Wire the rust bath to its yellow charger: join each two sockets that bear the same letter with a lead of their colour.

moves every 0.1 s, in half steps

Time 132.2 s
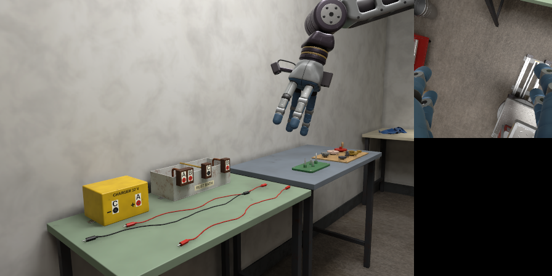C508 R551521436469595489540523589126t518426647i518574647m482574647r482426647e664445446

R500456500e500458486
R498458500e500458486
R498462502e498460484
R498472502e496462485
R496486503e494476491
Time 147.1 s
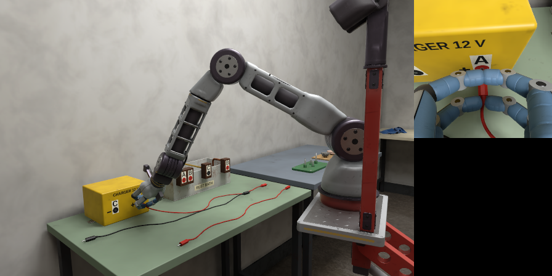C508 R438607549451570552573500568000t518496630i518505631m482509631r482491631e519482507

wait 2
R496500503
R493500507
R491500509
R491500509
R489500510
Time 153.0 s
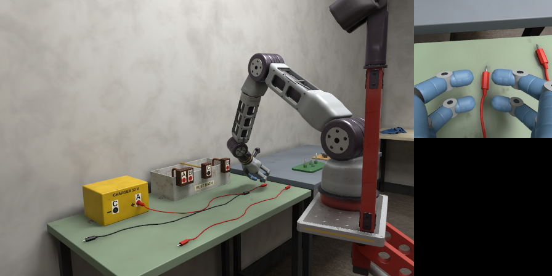C508 R568610634552571547567500426020t518482631i518518631m482518630r482482631e560481566

R523530517
R509520507
hold
hold
hold
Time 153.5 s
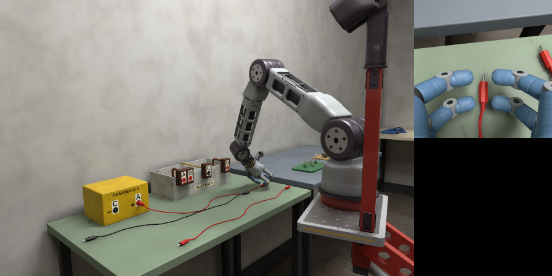C508 R571614637553571545565500424020t518482631i518518631m482518630r482482631e560485570

hold
R493504495500506500500
R490508489500510500500
R493512491
R498512498
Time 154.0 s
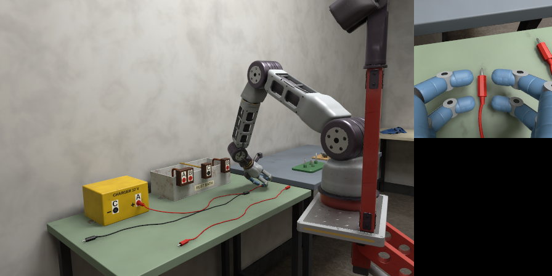C508 R570616635555571543561500421020t518482631i518518631m482518630r482482631e559486570

R498512500
R498510500
R500506500
hold
hold
Rt500503500i500498500m500499500r500502500
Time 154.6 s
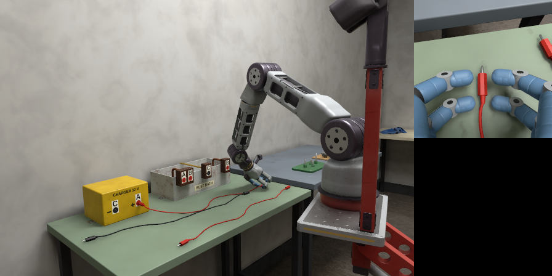C508 R570618635555571543561500421020t518482631i518518631m482517630r482482631e558488571

Rt500506500i500495500m500495500r500505500
Rr500505500
Rt500504500i500495500m500495500r500505500
Rt500503500i500495500m500495500r500505500
Rt500503500i500495500m500495500r500505500
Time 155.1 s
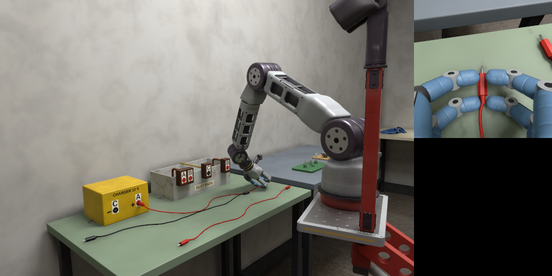C508 R570618635555571543561500421005t518489631i518511631m482511630r482489631e558488571

Rt500503500i500495500m500495500r500505500
Rt500504500i500495500m500499500r500505500
Rt500504500i500495500m500501500r500500499
Rt500504500i500495500m500500499r500500499
Rt500505499i500494499
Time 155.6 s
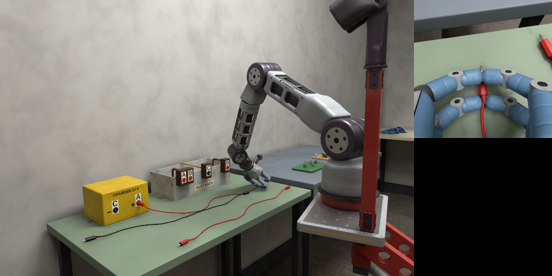C508 R570617635555571543561500421000t518493632i518506632m482510631r482490631e558488571

Rt500505499i500494499
Rt500506499
Rt500503497i500494496m500497498r500504498
Rt500510492i500484488m500487492r500514492
Rt500516486i500474479m500477485r500523484
Rt500521482i500469472m500471477r500528477
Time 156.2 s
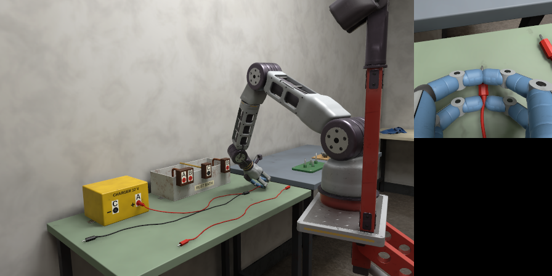C508 R570618635555571543561500421000t518495632i518505632m482510630r482491631e558488571

R498498498r500528476
R491484495500496500500r500529476
R482468489500490498500
R461460474502476498500
R441466461500462500500
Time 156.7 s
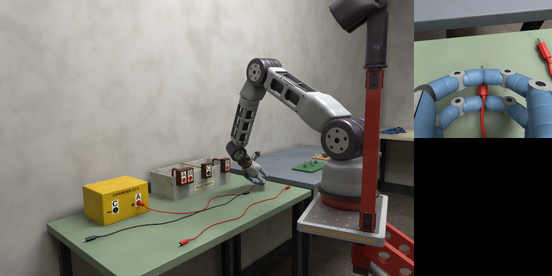C508 R565612633552571548568500426000t518495632i518505632m482510631r482491631e557483566

R421468448500452500500
R412470441502444500500
R405474434502440500500
R404476432502440498500i500470473
R400478429500442498500
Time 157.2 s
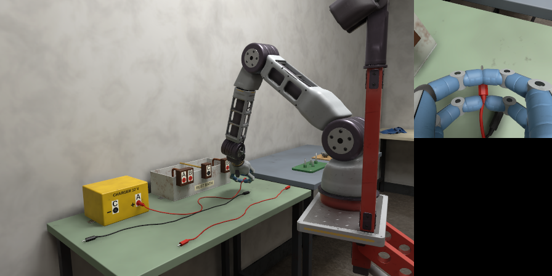C508 R542605618523570568595499468000t518495631i518504631m482510631r482491631e551472551

R399476427500442500500
R401478426500440502500
R401480426500440500500
R399480427498440500500
R397480427498440500500
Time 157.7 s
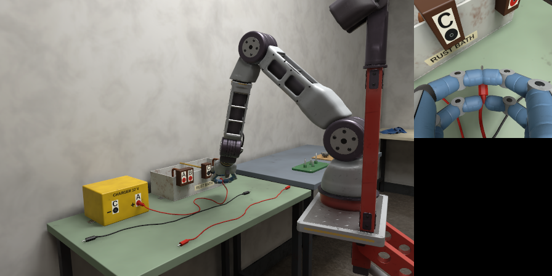C508 R514599599486570570598499521000t518495631i518504631m482510631r482491631e547464537

R400480429498440500500
R401484435498440498500
R409488448498448500500
R420494466498460500500
R438498490498474500500
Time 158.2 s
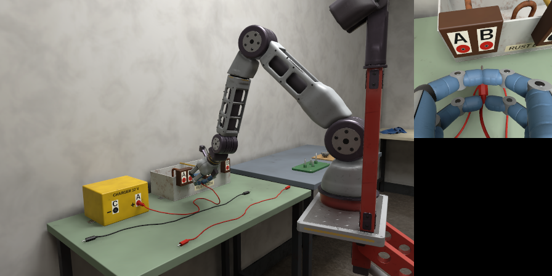C508 R489596583456571555578499563000t518495631i518504631m482510631r482491631e546462530

R456502505500486500500
R477504510
hold
hold
hold
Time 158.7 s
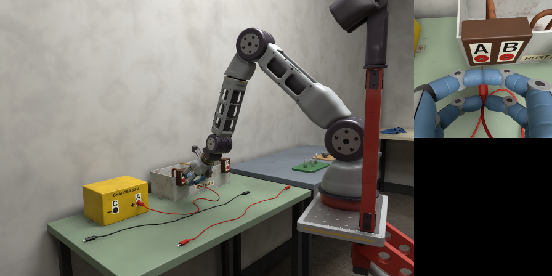C508 R483596584453571552573499568000t518495631i518504631m482510631r482491631e544464531

hold
R498498502
R497496505500498502500
R495494505
R495496505500498500500
R493498507
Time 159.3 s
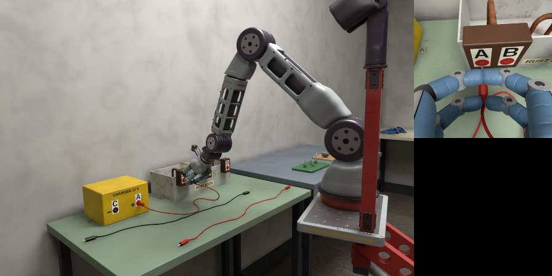C508 R482595585452571551573500569000t518495631i518504631m482510631r482491631e545463532

R491500509
R491500507
R493500507
R491500509
R489500510
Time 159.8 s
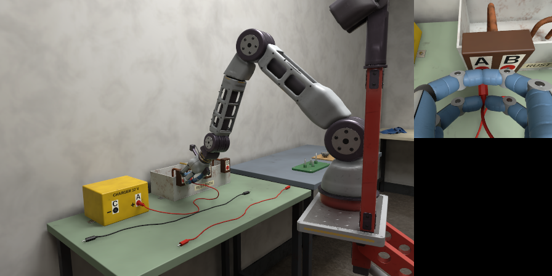C508 R480595587452571551573500569000t518495631i518504631m482510631r482491631e544464532

R489498510
R489498510
R488498512
R486500514
R486498514
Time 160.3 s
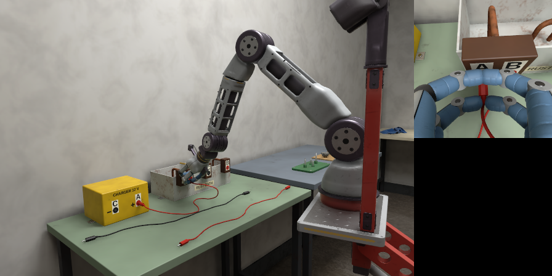C508 R478596588452572551573500569000t518495631i518504631m482510630r482491631e544465533

R484498517
R481496519
R500500500500500500500
R500498500500500502500
hold
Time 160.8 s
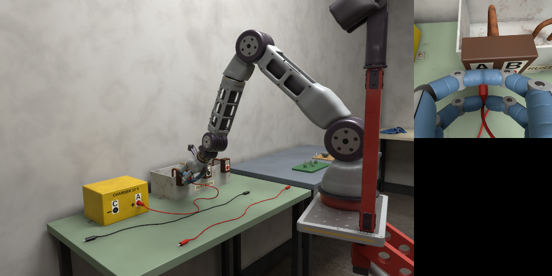C508 R478596588452572550572500569000t518495631i518504631m482510631r482491631e544465533

Rm500471476
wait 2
R502498498502500502500
R505498495
R505498493r500529475
hold
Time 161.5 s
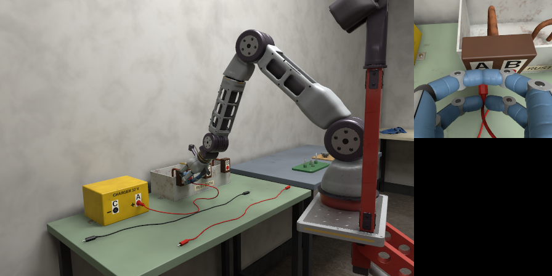C508 R479595588452571551572500569000t518495631i518504631m482509631r482492631e544465533

R502500498
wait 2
Rt500519483i500471474m500472476r500528476
Rt500512489i500480483m500479484r500520484
Rt500499496i500497494m500494494r500505494
Rt500491500i500510499m500505499r500494499
Rt500491500i500511500m500506499r500493499
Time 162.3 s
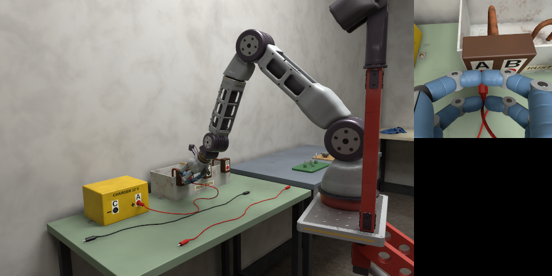C508 R479595587452571551572500569000t518492629i518506629m482509629r482491630e544464533

Ri500509502m500508501r500492501
Rm500504501r500496501
Rm500501500r500499500
R500496498t500499500i500502500m500501500r500499500
R500484488500498500500t500497500i500503500m500502500r500498500
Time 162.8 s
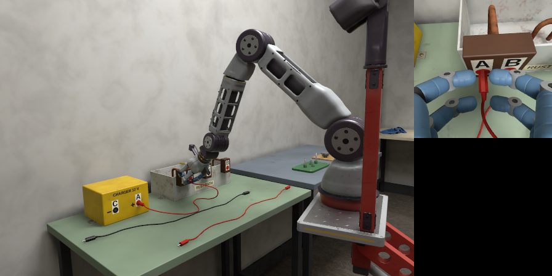C508 R479595587452571551572500569014t518485630i518515631m482516630r482484630e544464532

R498474472500494500500i500503500
R481470446500482500500
R460476425500470502500r500499500
R441484408502460502500
R428494400502454502500
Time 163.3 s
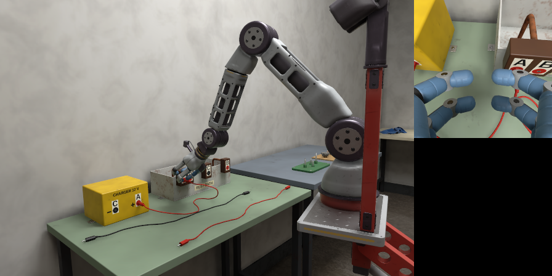C508 R472589572442570541558500582020t518482630i518518631m482518630r482482631e546459525

R423504395500450502500
R421510397500450502500
R421514397500452502500
R419516397500452502500
R417520398498452502500
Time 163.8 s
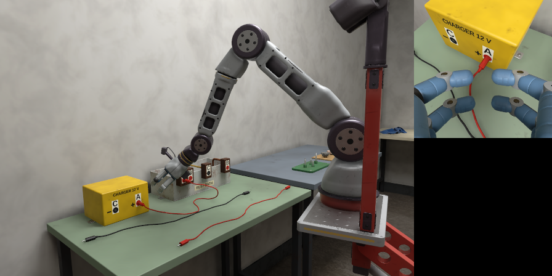C508 R451591544429569513518499598020t518482630i518518631m482518630r482482631e538464519

R415520400498452500500
R414524404500450500500
R412526407500450500500
R409530409498450500500
R405532412498450502500
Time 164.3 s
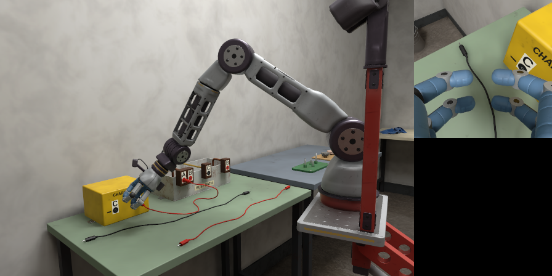C508 R428597517430569482474500597020t518482630i518518631m482518630r482482631e525476514

R402540420500450502500
R406544432500452500500
R422546454500460500500
R441546475498472500500
R464542489498486502500
